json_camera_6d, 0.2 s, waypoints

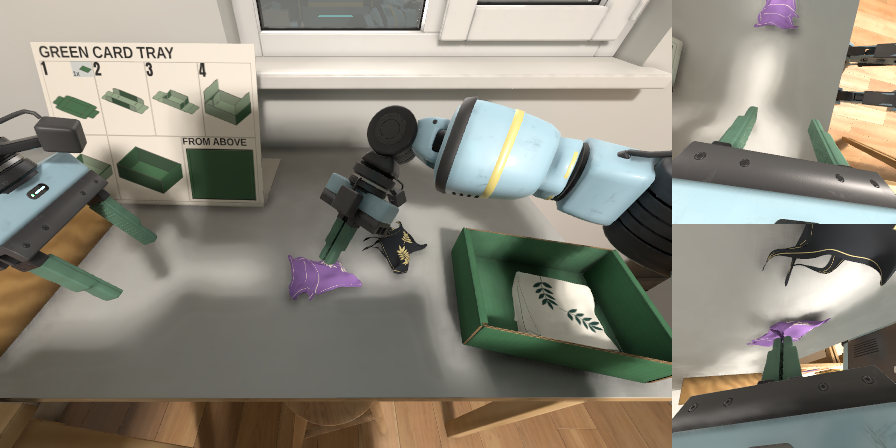R -10 51 419, -47 86 21, 71 51 -49, 2. L -257 45 312, 38 64 66, 1 72 -70, 72. Base. Head 0 46. Camera 1148, 0 -70 -72
{"right": {"position": [-0.010, 0.051, 0.419], "rotation": [0.525, 0.078, 0.848, 0.710, 0.509, -0.486], "gripper": 0.002}, "left": {"position": [-0.257, 0.045, 0.312], "rotation": [0.926, -0.268, -0.266, 0.007, 0.716, -0.698], "gripper": 0.072}, "base": [0.000, 0.000, 0.000], "head": [-0.001, 0.799]}

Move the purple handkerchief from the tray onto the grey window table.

{"right": {"position": [-0.006, 0.054, 0.427], "rotation": [0.526, 0.077, 0.847, 0.709, 0.510, -0.486], "gripper": 0.000}, "left": {"position": [-0.257, 0.045, 0.312], "rotation": [0.926, -0.268, -0.266, 0.007, 0.716, -0.698], "gripper": 0.072}, "base": [0.000, 0.000, 0.000], "head": [-0.001, 0.798]}
